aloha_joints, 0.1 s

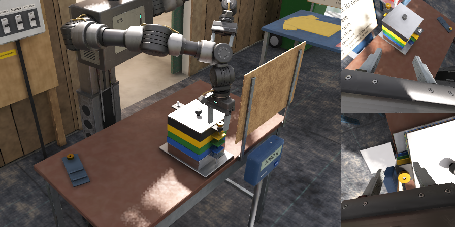R joints 101 -2 -125 48 -70 29 -117, 669 -120 238, 3 -3 -100, -98 19 -4, 67. L joints 108 62 -95 122 -49 19 89, 488 210 399, 20 -67 -71, -96 -28 0, 71. Torso joints 827. Base. Camera 1167 -1180 1049, -47 69 -55, 82 57 1
[1.888, 1.074, -1.658, 2.131, -0.850, 0.334, 1.560, 0.65, 1.760, -0.041, -2.179, 0.837, -1.226, 0.501, -2.039, 0.61, 0.827, 0.000, 0.000, 0.000]

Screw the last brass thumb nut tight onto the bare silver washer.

[1.887, 1.075, -1.658, 2.130, -0.850, 0.334, 1.559, 0.65, 1.779, 0.000, -2.135, 0.927, -1.227, 0.433, -1.991, 0.58, 0.827, 0.000, 0.000, 0.000]
